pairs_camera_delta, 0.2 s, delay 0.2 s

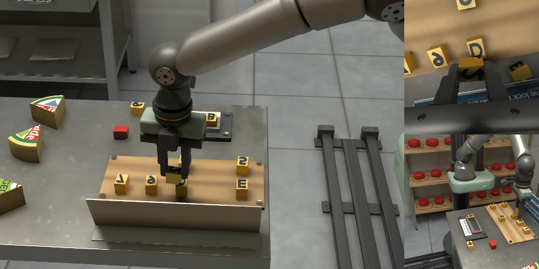R -51 66 1180, 0 81 59, 98 12 -16, 29. Camera 1683, -1 -81 -59

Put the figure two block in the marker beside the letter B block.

position x=+19 y=-57 z=+76 rotation rx=-0.1 ry=-33.0 rz=-24.3 grip=-9
